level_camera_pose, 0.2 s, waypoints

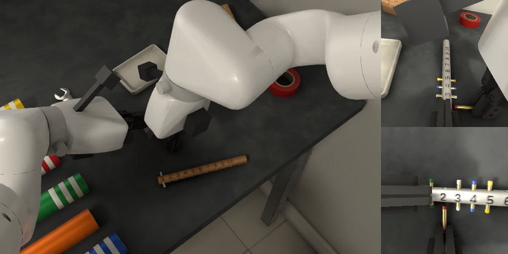R -44 660 379, -21 98 -7, 79 21 58, 3. L -107 648 407, 73 52 44, 59 -17 -79, 0. Camera 687, -1 86 52, 100 1 0
R489665345479598493579521558003 L473662352573552544559483421000

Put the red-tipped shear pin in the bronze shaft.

R489665345479598493579521558000 L473663352573552543559483421000
